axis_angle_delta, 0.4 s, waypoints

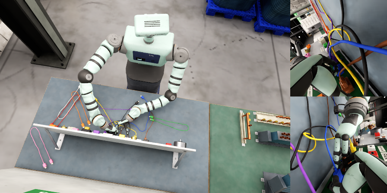R 635 -157 57, 46 1 -89, -4 100 -1, 6, tips 15 27 91, 15 53 91, 6 38 53. L 615 -98 62, 94 5 -35, -6 100 0, 63, tips 13 11 103, 15 -93 102, 6 -36 62. Base. Camera 763 35 1290, -36 0 -93, -15 99 6

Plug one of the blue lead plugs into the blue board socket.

right position: -0.1 0.0 0.0; rotation: 0.32 0.94 -0.08 0.2; gripper: 0.0; thumb: 0.0 0.6 -0.3; index: 0.1 -0.6 -0.3; middle: 0.0 0.0 0.0
left position: -0.2 0.3 0.1; rotation: 0.04 -0.06 1.00 2.0; gripper: 5.9; thumb: 0.0 0.0 0.0; index: -0.5 0.8 0.2; middle: 0.0 0.0 0.0
base: 0.0 0.0 0.0
